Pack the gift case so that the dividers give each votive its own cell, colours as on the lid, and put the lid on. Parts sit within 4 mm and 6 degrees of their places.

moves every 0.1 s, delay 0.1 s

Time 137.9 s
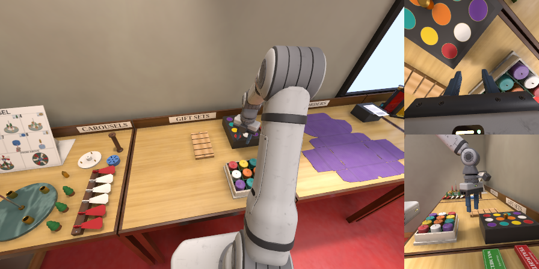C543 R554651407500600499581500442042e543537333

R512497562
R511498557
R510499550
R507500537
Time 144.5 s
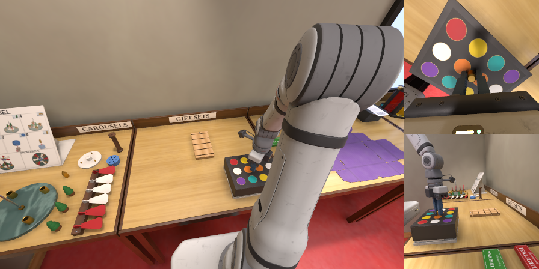C543 R559654361501600500559499581019e543522305

R500503500
hold
R500499500
hold
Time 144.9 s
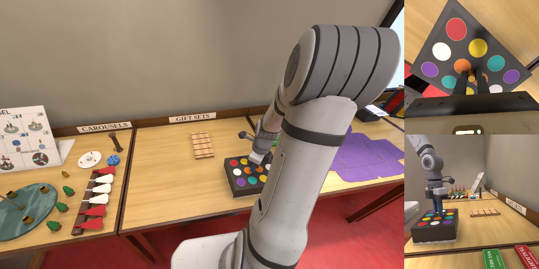C543 R559655360501600500559499581019e544522306

R500500500500500500523
R500500500
hold
hold
hold
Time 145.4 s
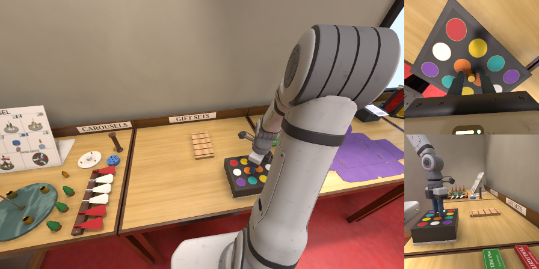C543 R559655360501600500559499581042e544522306

hold
R500498500
R500492500
R500485500
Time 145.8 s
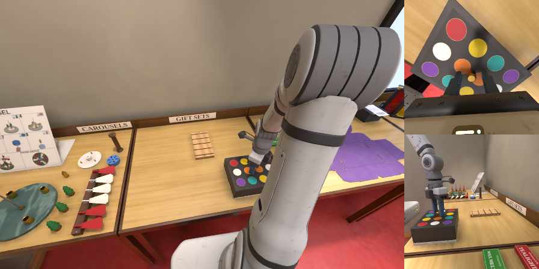C543 R559654360501600500559499581042e543522305

R500477500
R500472500500500500518
R500469500
R500468500
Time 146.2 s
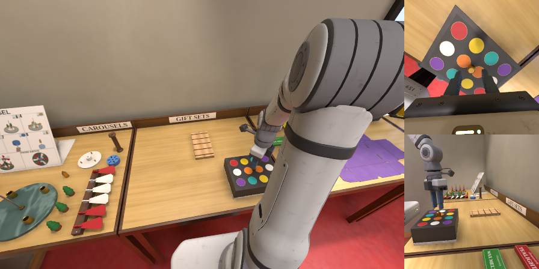C543 R559642361501600500559499581050e541519296

R500468500
R500470500
R500476500
R500482500
